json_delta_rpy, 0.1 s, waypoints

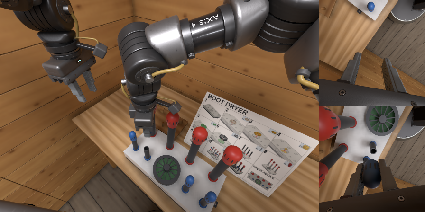R 386 88 297, 0 -1 -100, -99 -11 0, 27. L 409 271 420, 0 0 -100, -99 16 0, 40. Base. Camera 129 12 693, 68 10 -73, 14 -99 0

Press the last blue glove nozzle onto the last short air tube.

{"right": {"position": {"x": -5.1, "y": 11.1, "z": -47.9}, "rotation": {"roll": 0.3, "pitch": -0.2, "yaw": 0.0}, "grip": 0.00}, "left": {"position": {"x": 0.6, "y": -1.5, "z": -0.7}, "rotation": {"roll": 0.0, "pitch": 0.2, "yaw": 0.0}}}
